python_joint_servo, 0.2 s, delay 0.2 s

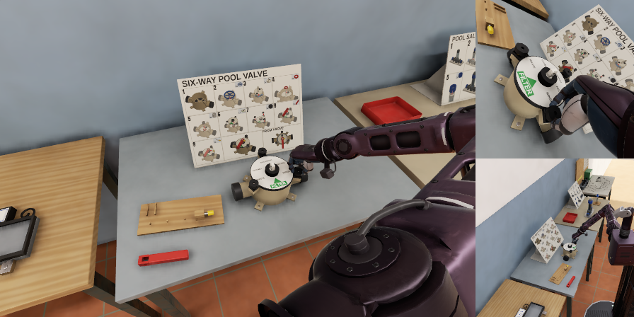R joints 40 100 -82 104 102 -11 -18, 346 -450 922, 0 1 -100, 98 18 1, 7, tips -2 24 102, 14 51 105, 6 37 53, -9 36 47, -18 35 43. Torso joints 744. Base. Camera 113 -52 1463, 53 -40 -75, -61 -79 0
arm.servo_j([0.703, 1.743, -1.435, 1.823, 1.778, -0.195, -0.312])
arm.gripper.move(0.007)
arm.move_thumb(-0.002, 0.024, 0.102)
arm.move_index(0.014, 0.051, 0.105)
arm.move_middle(0.006, 0.037, 0.053)
arm.move_ring(-0.009, 0.036, 0.047)
arm.move_little(-0.018, 0.035, 0.043)
torso.move(0.744)
base.move(0.000, 0.000, 0.000)

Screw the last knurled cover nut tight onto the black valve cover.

arm.servo_j([0.710, 1.753, -1.427, 1.810, 1.797, -0.225, -0.328])
arm.gripper.move(0.019)
arm.move_thumb(0.002, 0.013, 0.102)
arm.move_index(0.016, 0.062, 0.105)
arm.move_middle(0.006, 0.037, 0.055)
arm.move_ring(-0.009, 0.036, 0.048)
arm.move_little(-0.018, 0.035, 0.044)
